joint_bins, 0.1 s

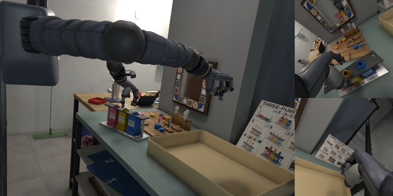R joints 95 62 -99 96 40 -40 62, 688 -331 295, 43 1 -90, 90 -1 43, 0, tips 21 44 80, 18 47 124, 6 44 75, -10 40 66, -22 39 60. L joints 94 21 -112 117 54 -93 129, 470 74 149, 0 0 -100, -88 -47 0, 58, tips 15 -10 124, 24 -83 125, 7 -83 125, -10 -40 66, -22 -39 60. Torso joints 791. Base. Camera 91 -1023 456, 39 89 -22, 92 -37 12

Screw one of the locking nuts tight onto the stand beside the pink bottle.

128 128 128 128 128 128 128 0 128 128 128 128 128 128 128 128 128 128 128 128 128 128 128 129 129 128 128 129 128 127 143 128 124 128 128 131 128 128 131 128 128 128 128 128 128 128 128 128 128 128
